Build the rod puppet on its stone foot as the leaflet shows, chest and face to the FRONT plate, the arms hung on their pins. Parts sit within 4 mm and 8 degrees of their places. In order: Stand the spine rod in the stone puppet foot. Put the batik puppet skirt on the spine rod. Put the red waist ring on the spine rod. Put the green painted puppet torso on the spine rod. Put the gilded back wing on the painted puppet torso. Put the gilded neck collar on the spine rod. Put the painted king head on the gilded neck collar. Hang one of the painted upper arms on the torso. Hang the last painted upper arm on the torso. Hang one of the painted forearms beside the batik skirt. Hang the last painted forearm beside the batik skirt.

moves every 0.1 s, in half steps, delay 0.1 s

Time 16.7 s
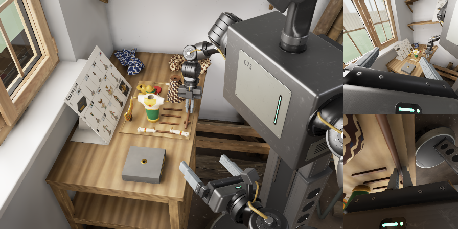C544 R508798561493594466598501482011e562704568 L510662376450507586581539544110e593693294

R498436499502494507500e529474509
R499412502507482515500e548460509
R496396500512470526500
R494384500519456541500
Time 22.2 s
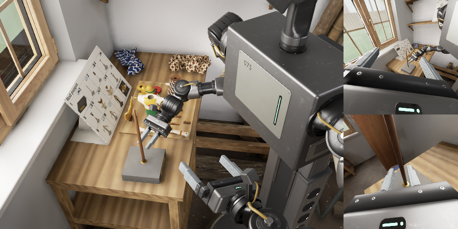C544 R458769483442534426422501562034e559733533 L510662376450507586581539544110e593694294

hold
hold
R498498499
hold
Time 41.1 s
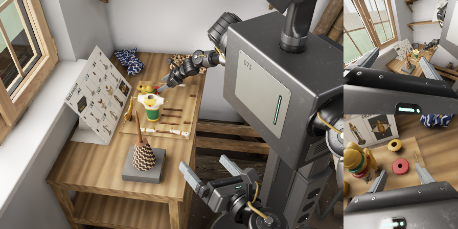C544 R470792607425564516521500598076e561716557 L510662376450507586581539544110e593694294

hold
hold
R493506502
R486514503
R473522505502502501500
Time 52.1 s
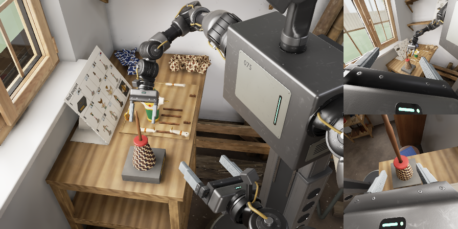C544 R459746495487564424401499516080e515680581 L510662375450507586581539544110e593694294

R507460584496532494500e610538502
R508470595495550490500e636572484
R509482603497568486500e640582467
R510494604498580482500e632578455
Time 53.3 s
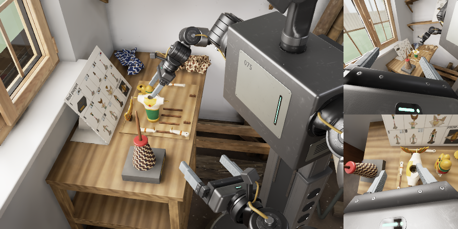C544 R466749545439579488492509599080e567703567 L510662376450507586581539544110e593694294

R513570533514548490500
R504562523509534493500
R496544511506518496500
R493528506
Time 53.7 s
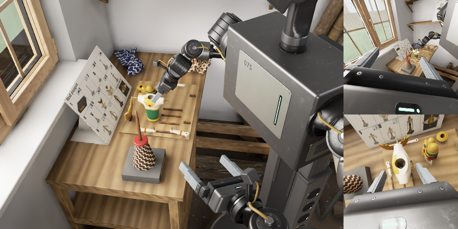C544 R468761552444582512521501598080e569713557 L510662375450507586581539544110e593694294

R496512500
R498506499
hold
hold
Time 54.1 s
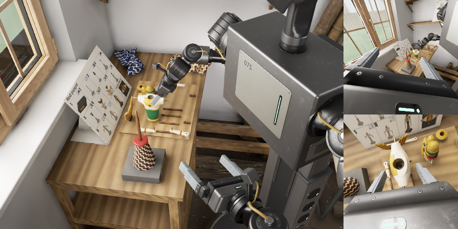C544 R468764552444582513522500597080e569716553 L510662376450507586581539544110e593694294

hold
R494506500e496512488
R489514502
R479528505
R473536505
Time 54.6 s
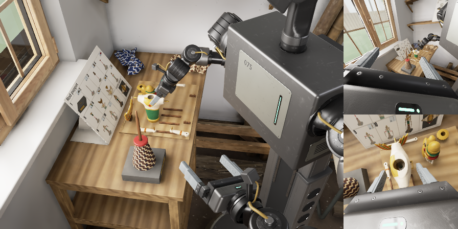C544 R466765552444582513522500597080e568718552 L510662376450507586581539544110e593694294

R475534504499500502500
R482522502
R490510503
hold
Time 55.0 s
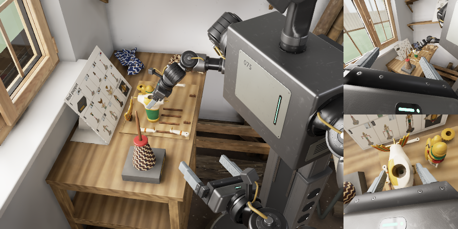C544 R462771553444582513522500597080e565723547 L510662376450507586581539544110e593694294

R500500500
R500500500500500500460
R500500500500500500460
R500500500500500500460
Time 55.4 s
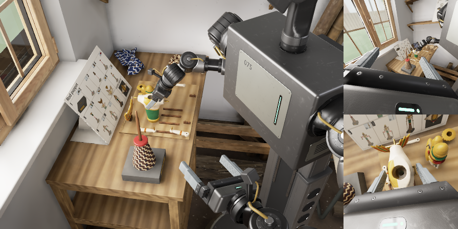C544 R461772553444582513522500597073e565723547 L510662376450507586581539544110e593694294

R500500500500500500460
R502500501500500500460
R500500500500500500490
R500500500500500500490
R500500500500500500490
hold
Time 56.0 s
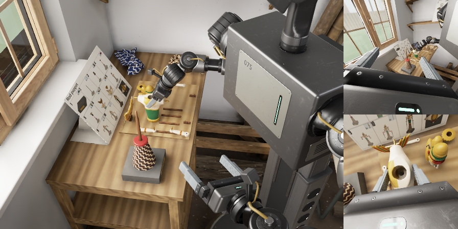C544 R461772553444582513522500597061e565723547 L510662376450507586581539544110e593694294

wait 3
R500492500
R500478500
R500454500500496500500
R498432499500492500500
R498408499500482500500
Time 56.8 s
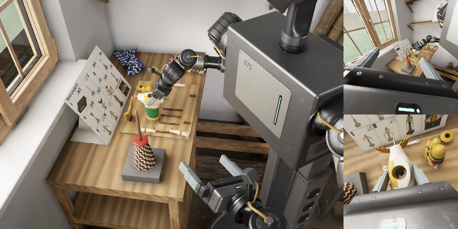C544 R461768553444582512522500598061e564721551 L510662376450507586581539544110e593694294

R497392497500470500500e468410599
R499382491500460500500
R499378485500454500500
R499382470501452498500
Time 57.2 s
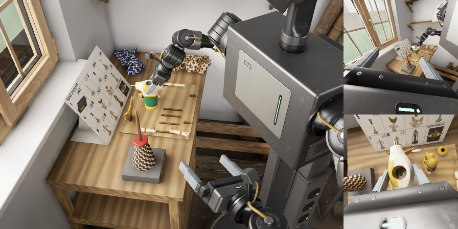C544 R461748552442581502504500600061e559704568 L510662376450507586581539544110e593694294

R496384454500450500500
R492390435500450500500
R492394424498448499500
R491396420498448499500
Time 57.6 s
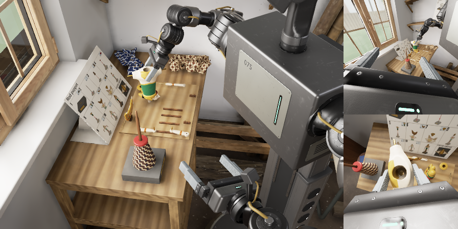C544 R460723542445582481468500595061e547681583 L510662376450507586581539544110e593694294

R492398418500450500500
R493398416500450500500
R493398414500450500500
R492404412497450501500
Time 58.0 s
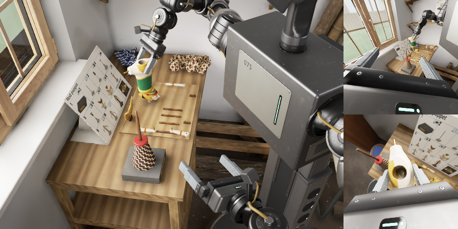C544 R459706528454582466441500581061e534671586 L510662376450507586581539544110e593694294

R492412407497450501500
R491426398497448501500
R490438390500448500500
R491450379500450500500
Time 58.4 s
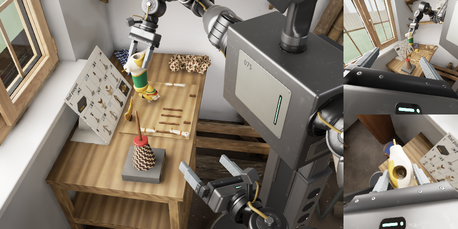C544 R458689511468582452418500557061e514660585 L510662376450507586581539544110e593694294

R491458379499452502500
R494476391497456501500
R495492411497462501500
R496514441498476499500
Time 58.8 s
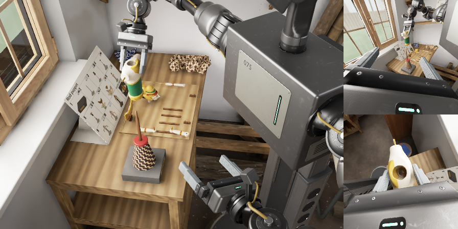C544 R457681488484582445404500527061e493647578 L510662375450507586581539544110e593694294

R497530469500486500500
R498532489
R501526496
R502512501497500501500
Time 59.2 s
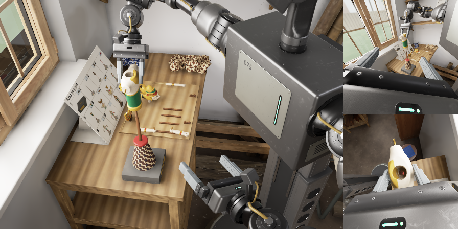C544 R456686479492582443401500515061e486643574 L510662376450507586581539544110e593694294

hold
hold
hold
R500500500502500501500
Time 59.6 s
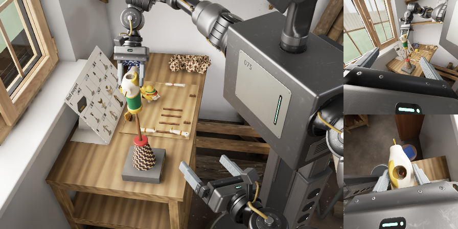C544 R456688480491581442401500515061e487644574 L510662376450507586581539544110e593694294

R501502498
R501506498
R501510498
R500514500502500501500
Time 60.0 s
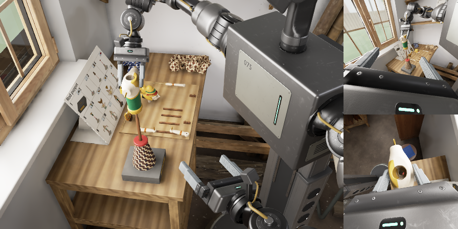C544 R456689479491582443401500515061e487644574 L510662376450507586581539544110e593694294

R500522500
R502538501
R502554501
R501570503
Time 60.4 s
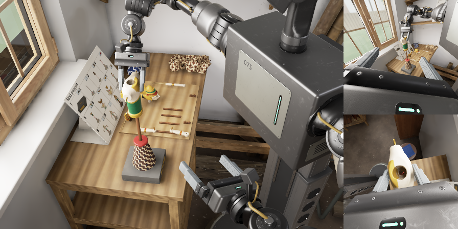C544 R456695479491582444401499515061e487645574 L510662376450507586581539544110e593694294

R499582502500502500500
R499588502
R500590500
R500588500e493504497
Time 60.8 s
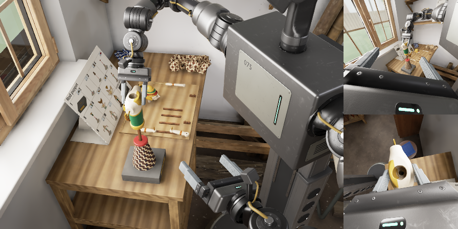C544 R456711479491582444401500516061e487648574 L510662376450507586581539544110e593694294

R500584500e485494490 Le503498499
R501570503e485490490
R499552502e485488488
R501532503500502500500e486488491 Le503498499
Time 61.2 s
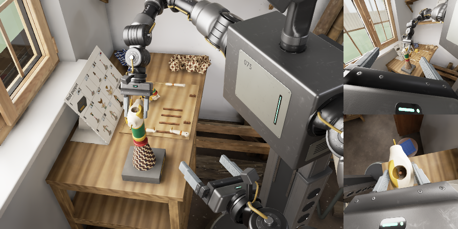C544 R456727479491582444401500516061e484648573 L510662376450507586581539544110e593693294

R500516500
hold
hold
hold
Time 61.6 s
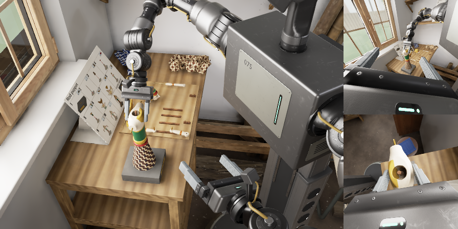C544 R456730479490582444401500517061e483646571 L510662376450507586581539544110e593693294

R500500500500500500519
hold
hold
hold
hold
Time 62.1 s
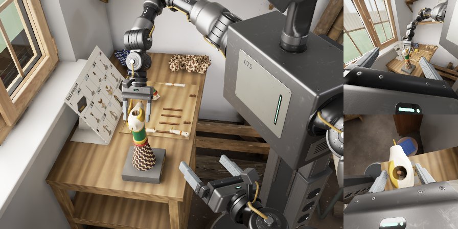C544 R456730479490582444401500517080e483646571 L510662376450507586581539544110e593693294

hold
R500498500
R502490507
R503476516
R506456530
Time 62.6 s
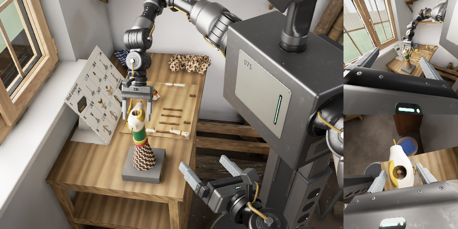C544 R456729480490582444401500516080e483646572 L510662375450507586581539544110e593693294

R509444538e568568536
R508450535e551566523
R505464525
R501482513
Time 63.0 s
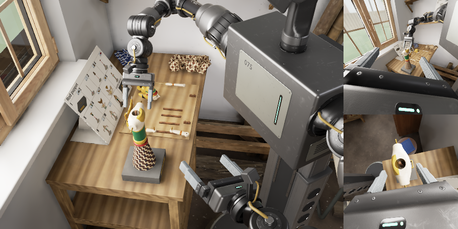C544 R458719487490582443401499517080e495658578 L511662376450507586581539544110e593693294

R499494504
hold
hold
hold
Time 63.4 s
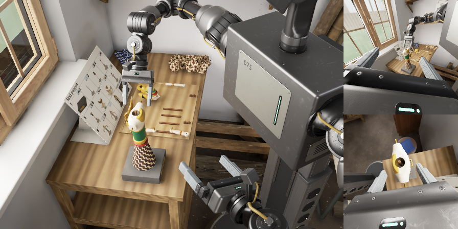C544 R457718488490582444401500517080e496660579 L510662375450507586581539544110e593693294

R500490500500508496460
R498478499497518490460
R496462505496534482460
R493456512495552473460
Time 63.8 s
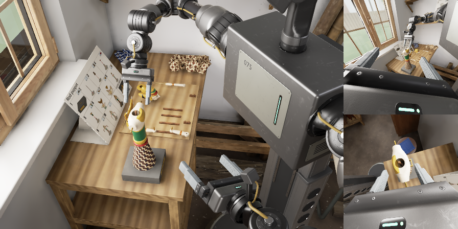C544 R457715488489582444403504524065e496660579 L510662376450507586581539544110e593693294

R484466530494568466468
R477488549493576461500
R470518568492580459500e536526511
R466540581494580459500e540522513
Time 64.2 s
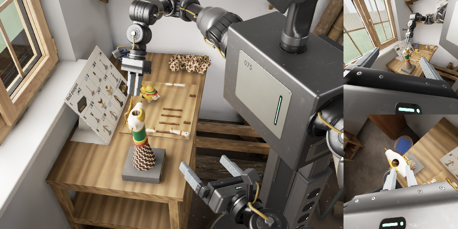C544 R453710496483583447433530568026e501665580 L510662375450507586581539544110e593693294

R463554589494582459500e540514513
R464558587494582459500e531508509
R466566581494582459500e519506505
R470574574494582459500e512508502
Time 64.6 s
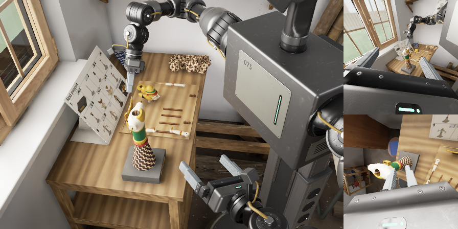C544 R447720511480586453482544588026e507667582 L510662376450507586581539544110e593693294

R473582567494582459500e504512500
R475590561494582459500e495510496
R478592554493580461500
R481594552494580459500
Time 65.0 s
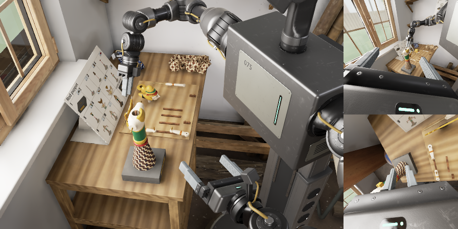C544 R441736524481589460543545579026e508669582 L510662376450507586581539544110e593693294

R481596552494582459500
R481594552494580459500
R482588549494576464500
R482582549495572466500
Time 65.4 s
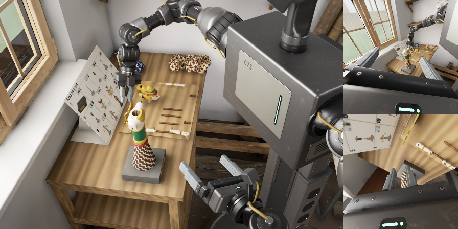C544 R437755534486593465587528540026e501668580 L510662376450507586581539544110e593693294

R486578544495568466500
R485572539495564468500
R489560530495552473500
R492542521498536482500
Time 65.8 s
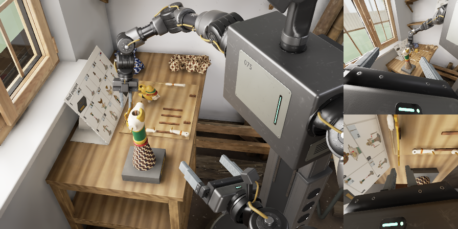C544 R434770543492594466600507496026e495677574 L510662376450507586581539544110e593693294

R498524512499520491500
hold
hold
R500498500500500500500
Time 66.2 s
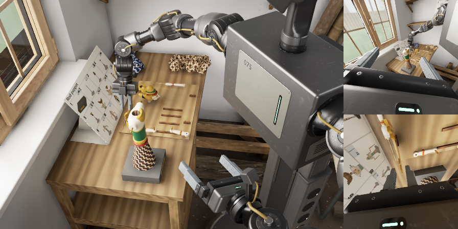C544 R434775545493594466599501483026e493683571 L510662376450507586581539544110e593693294

hold
hold
R498508495
R497518490
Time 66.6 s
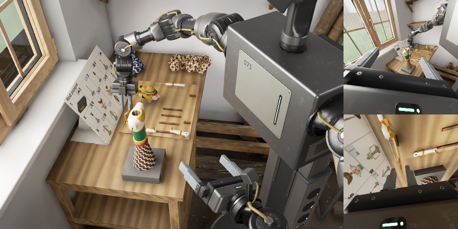C544 R433775545493594466599501483026e493683571 L510662376450507586581539544110e593693294

R497532486
R496542483502502501500
R496540483
R497528486
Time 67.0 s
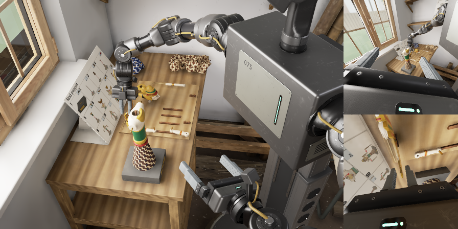C544 R433782541493594467598501482026e492689567 L510662376450507586581539544110e593693294

R498514493
R499504497
hold
R500500500500500500475
hold
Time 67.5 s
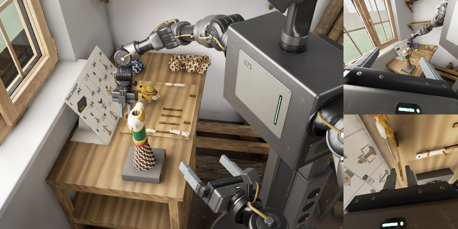C544 R432784540493594467598501482026e491690566 L510662376450507586581539544110e593693294

hold
hold
hold
hold
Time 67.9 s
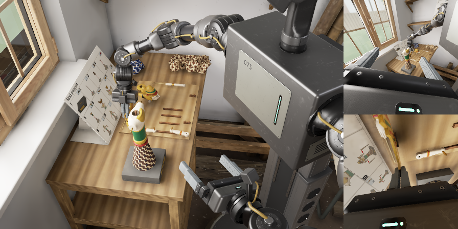C544 R432784540493594467598501482004e491690566 L510662376450507586581539544110e593693294

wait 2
R500492500
R500480500
R500460500
R501442498
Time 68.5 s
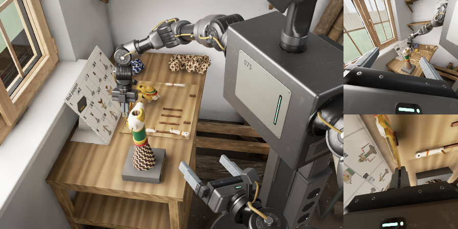C544 R432782540493594467598501482004e492689566 L510662376450507586581539544110e593693294

R503426486
R504420472
R508416450
R511416431
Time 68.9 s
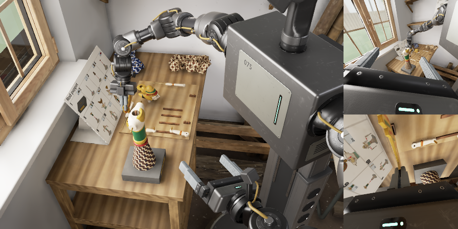C544 R433767537492594467598502482004e493681571 L510662376450507586581539544110e593693294

R515418418
R515416414
R514418411e475464497
R513416409e465460491
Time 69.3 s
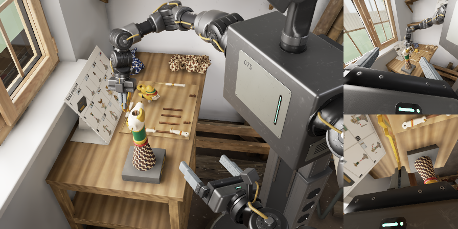C544 R436751521492594468598502482004e493674574 L510662376450507586581539544110e593693294

R514418409497498497500e461466485
R516418410e459480478
R514418409e452490469
R514420411e446498461
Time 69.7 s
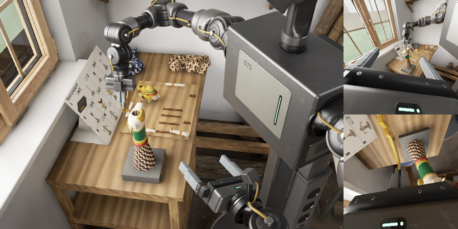C544 R439735504494594467598501483004e485667571 L510662376450507586581539544110e593693294

R512424417e441486457
R511432425e444468460
R511436430e449456464
R513436430e449448460
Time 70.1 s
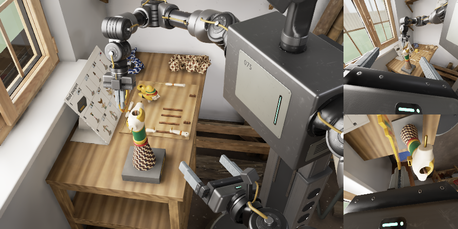C544 R442721488494594467598500483004e475664564 L510662376450507586581539544110e593693294

R513436430e448444455
R510448433e453452455
R510466440500498500500e459470455
R507496458e473486469
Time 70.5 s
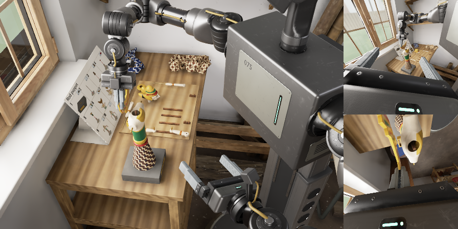C544 R444710474494594467598500483004e465654555 L510662376450507586581539544110e593693294

R503520475e487492484
R501530492e497500497
R501522498e503500503
R502512501e501496503
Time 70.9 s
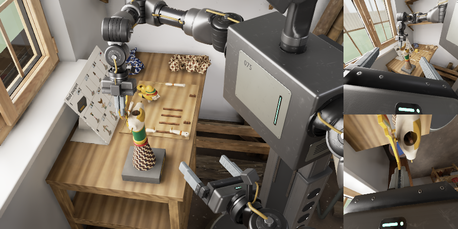C544 R445713470494594467599500484004e462653551 L510662376450507586581539544110e593693294

R500504500e503498503
hold
hold
hold
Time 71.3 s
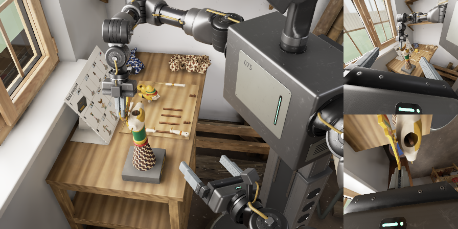C544 R445714470494594466599500484004e462652551 L510662375450507586581539544110e593693294

R502502501
R503504499
R505506498e503490503
R505506498e504486501
R503506499498500499500e502490505
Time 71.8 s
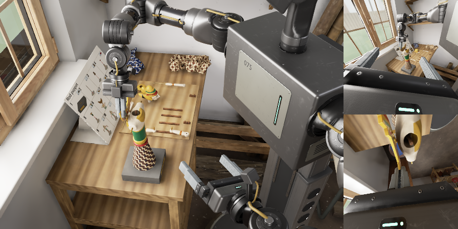C544 R445715470494594467599500484004e462652551 L510662376450507586581539544110e593693294

R500506500e499498502
R499508502e499496504
R500506500e497494501
R500510500
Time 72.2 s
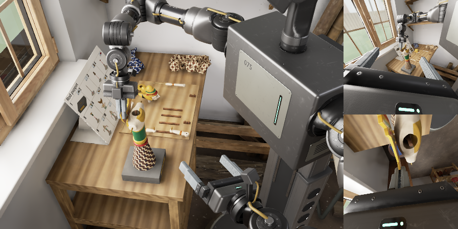C544 R446716470495594466599500484004e463650552 L510662376450507586581539544110e593693294

R501514498
R502518501
R502518501
R500514500
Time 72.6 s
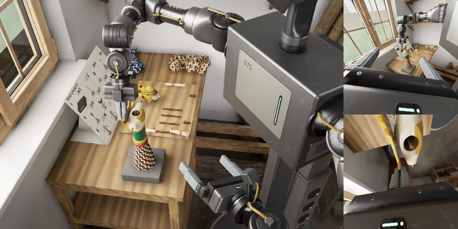C544 R446719469495594466599500484004e463651552 L510662375450507586581539544110e593693294

R500510500
hold
hold
hold
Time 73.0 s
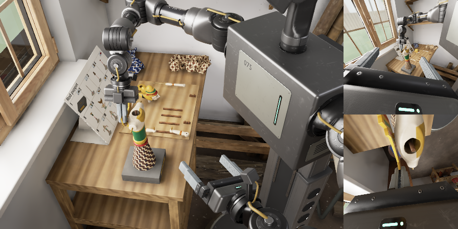C544 R446721469495594466599500484004e463652552 L510662376450507586581539544110e593693294

hold
R500500500500500500521
hold
hold
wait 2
